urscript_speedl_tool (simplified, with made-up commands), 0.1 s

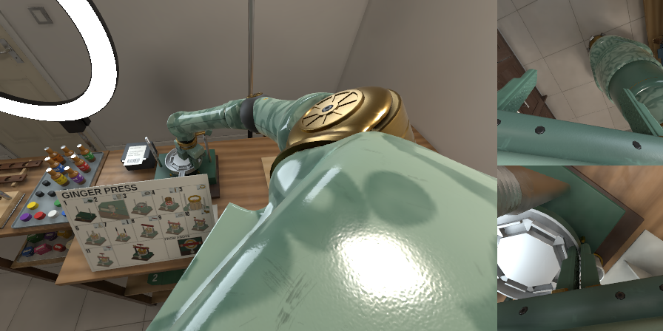R -213 628 517, 0 100 0, 79 0 -61, 4. L -273 628 -314, 1 100 0, 45 -1 89, 110. Base. Head -63 51. Camera 1568, 0 77 63, 100 0 0

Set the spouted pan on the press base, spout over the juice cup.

right: speedl(in_tool([0.002, 0.006, 0.013, 0.00, 0.00, 0.00]), a=5)
right: rq_move(255)
left: speedl(in_tool([0.000, 0.000, 0.000, 0.00, 0.00, 0.00]), a=5)
left: rq_move(0)
set_base([0.000, 0.000, 0.00])
set_head([0.00, 0.00])
